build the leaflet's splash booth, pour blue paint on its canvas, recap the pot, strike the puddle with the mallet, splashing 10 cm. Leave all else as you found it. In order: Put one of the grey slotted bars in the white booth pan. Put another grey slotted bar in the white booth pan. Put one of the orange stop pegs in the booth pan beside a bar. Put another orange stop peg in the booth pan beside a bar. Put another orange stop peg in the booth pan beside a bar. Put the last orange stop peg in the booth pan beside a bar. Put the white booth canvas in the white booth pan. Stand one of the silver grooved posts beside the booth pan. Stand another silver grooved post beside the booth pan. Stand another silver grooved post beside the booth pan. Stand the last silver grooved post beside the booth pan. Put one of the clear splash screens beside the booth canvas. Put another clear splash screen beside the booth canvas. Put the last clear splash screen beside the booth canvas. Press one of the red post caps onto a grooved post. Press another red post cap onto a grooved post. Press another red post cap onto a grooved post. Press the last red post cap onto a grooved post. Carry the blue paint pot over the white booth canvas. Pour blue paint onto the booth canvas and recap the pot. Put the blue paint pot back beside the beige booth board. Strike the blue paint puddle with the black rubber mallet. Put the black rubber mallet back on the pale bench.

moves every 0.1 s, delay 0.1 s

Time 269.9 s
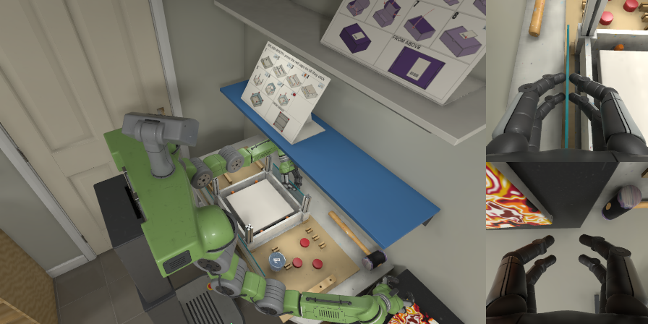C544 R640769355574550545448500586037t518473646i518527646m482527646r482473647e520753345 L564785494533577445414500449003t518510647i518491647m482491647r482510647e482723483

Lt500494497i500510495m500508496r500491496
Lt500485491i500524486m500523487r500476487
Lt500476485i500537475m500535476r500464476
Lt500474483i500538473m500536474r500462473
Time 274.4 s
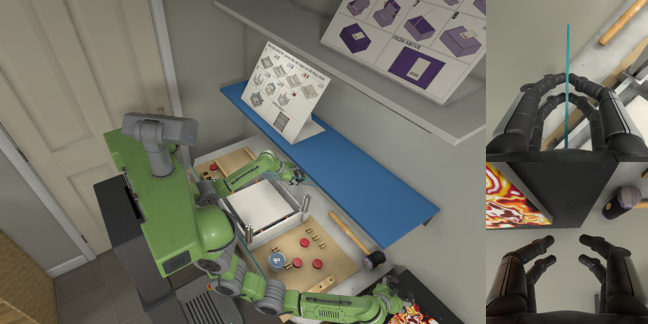C544 R640769355574550545448500586037t518473646i518527646m482527646r482473647e520753345 L568766492571568518480544413000t518507646i518494646m482494646r482507646e455746452

L498500501
hold
hold
L499499500
B497500500
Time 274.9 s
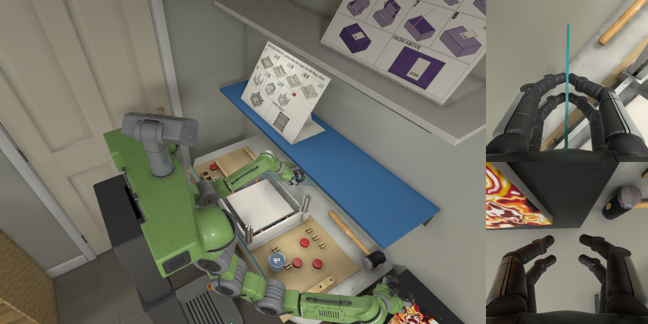C544 R640769355574550545448500586037t518473646i518527646m482527646r482473647e520753345 L568766492571568518480544413000t518507646i518494646m482494646r482507646e455746452

B487500500
B474501499
L494496498500500500500 B461501499
L493494497 B450501499
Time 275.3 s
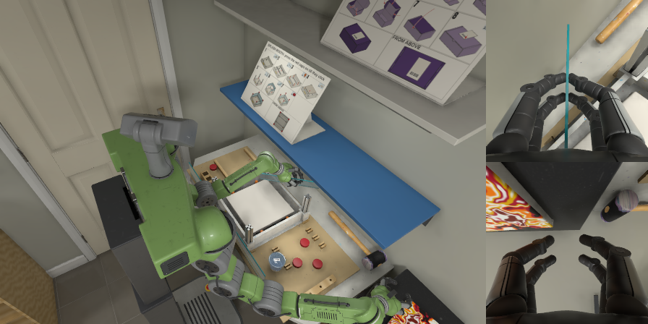C544 R637770353574551544448500586037t518473646i518527646m482527646r482473647e515753342 L565768490570569518479544413000t518507646i518494646m482494646r482507646e450746450

B442501499
B438501498
B437501498
B440501499
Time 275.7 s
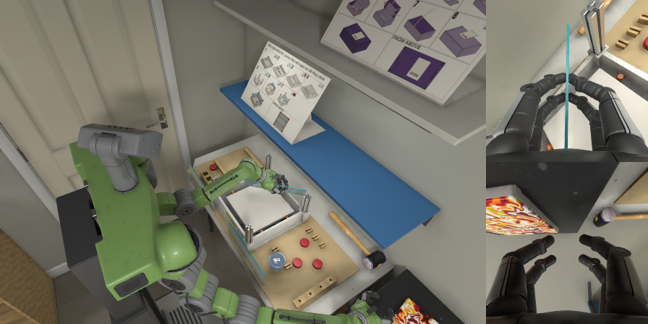C544 R614768339574550544449500586037t518473646i518527646m482527646r482473647e494753330 L543766477571569518479544413000t518507646i518494646m482494646r482507646e430746438

B446501499
B455501499
B467501499
B480500499
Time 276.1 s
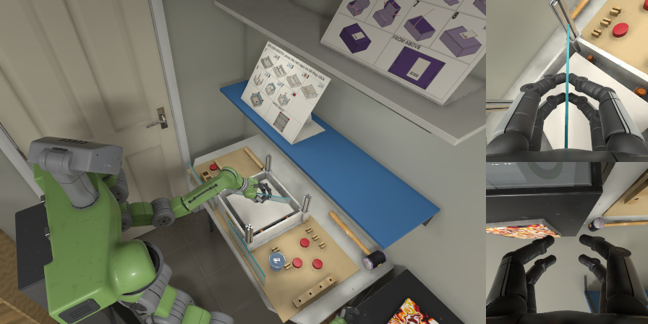C544 R594768327575550544449500586037t518473646i518527646m482527646r482473647e474753318 L523766465571569518479544413000t518507646i518494646m482494646r482507646e411746426

hold
hold
hold
hold
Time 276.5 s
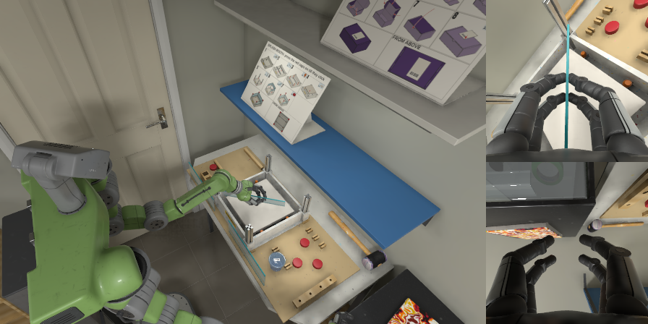C544 R589768324575550544449500586037t518473646i518527646m482527646r482473647e470752315 L519766462571569517479544413000t518507646i518494646m482494646r482507646e407746424

hold
hold
hold
hold
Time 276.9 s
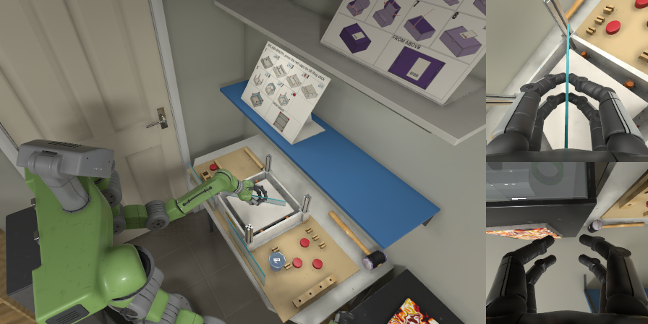C544 R590768324575550544449500586037t518473646i518527646m482527646r482473647e469753315 L519766462571569517479544413000t518507646i518494646m482494646r482507646e406746424

hold
hold
L496490508498496500500
L492479515495490499500
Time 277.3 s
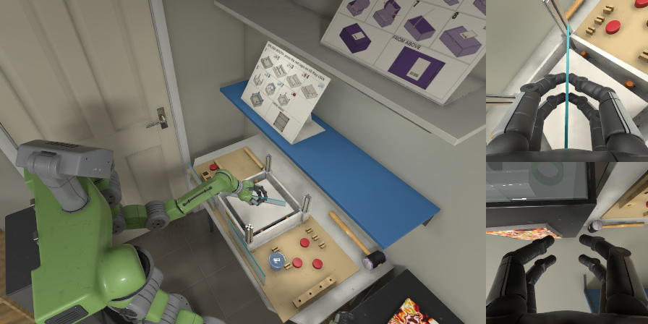C544 R590769325574550544449500586037t518473646i518527646m482527646r482473647e470753315 L519767462570569517479544413000t518507646i518494646m482494646r482507646e407746424

L491470524491485499500
L491467530489482499500
L492465535488479499500t501476486i500537474m500536474
L491468538486477499500
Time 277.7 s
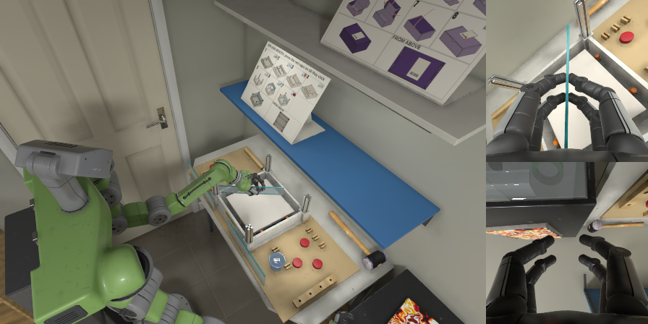C544 R590768324575550544449500586037t518473646i518527646m482527646r482473647e469753315 L516756472567570523497533406000t518507646i518494646m482494646r482507646e409741427

L490470540486476499500
L489472541487477499500
L488473541488479499500
L487477542490482498500
